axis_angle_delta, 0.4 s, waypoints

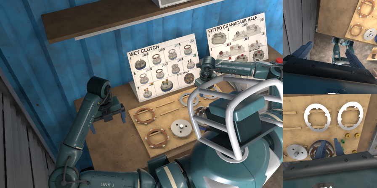R 488 -230 118, 2 -5 -100, 17 -98 5, 27. L 336 319 338, 0 -1 -100, 0 -100 1, 110. Base. Camera -271 389 1126, 65 -23 -73, -39 -92 -6

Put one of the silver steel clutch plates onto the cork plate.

right position: 6.0 -0.3 -5.9; rotation: 0.14 0.03 -0.99 16.8
left position: 0.0 0.0 0.0
